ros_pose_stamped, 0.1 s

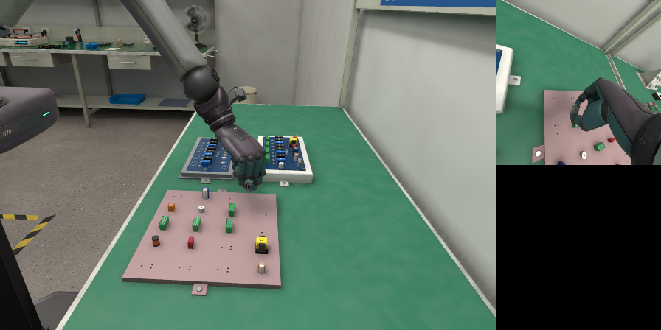R 618 44 62, 1 -1 -100, 84 -54 1, 9, tips 15 30 124, 15 63 125, 7 45 62, -10 42 56, -22 42 51. Base. Camera 646 -589 422, -4 89 -45, 100 6 2
pose: {position: {x: 0.6182, y: 0.0439, z: 0.0617}, orientation: {x: 0.879, y: 0.477, z: 0.002, w: 0.005}}
gripper: {position: 0.0088}
thumb: {thumb_x: 0.0152, thumb_y: 0.0302, thumb_z: 0.1240}
index: {index_x: 0.0152, index_y: 0.0628, index_z: 0.1253}
middle: {middle_x: 0.0069, middle_y: 0.0453, middle_z: 0.0624}
ring: {ring_x: -0.0104, ring_y: 0.0421, ring_z: 0.0560}
little: {little_x: -0.0218, little_y: 0.0418, little_z: 0.0514}
base: {forward: 0.0000, left: 0.0000, turn_left: 0.000}

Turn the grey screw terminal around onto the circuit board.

pose: {position: {x: 0.6070, y: 0.0625, z: 0.0601}, orientation: {x: 0.817, y: 0.577, z: -0.001, w: 0.002}}
gripper: {position: 0.0000}
thumb: {thumb_x: 0.0161, thumb_y: 0.0409, thumb_z: 0.1211}
index: {index_x: 0.0171, index_y: 0.0526, index_z: 0.1225}
middle: {middle_x: 0.0069, middle_y: 0.0453, middle_z: 0.0623}
ring: {ring_x: -0.0106, ring_y: 0.0424, ring_z: 0.0556}
little: {little_x: -0.0214, little_y: 0.0418, little_z: 0.0515}
base: {forward: 0.0000, left: -0.0001, turn_left: 0.000}
